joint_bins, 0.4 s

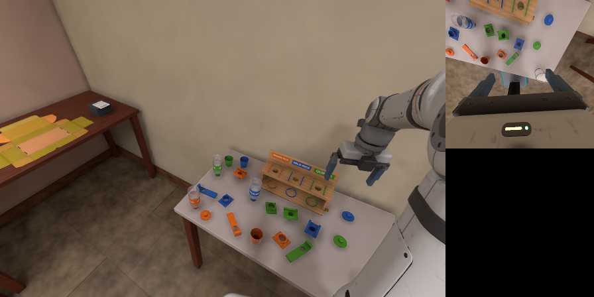R joints 17 9 112 0 59 -17, 479 -130 391, 0 0 -100, 0 -100 0, 110. Torso joints 576. Base. Camera 7 167 856, 75 14 -65, 19 -98 0

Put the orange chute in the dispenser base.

128 127 129 128 128 128 255 128 154 131 113
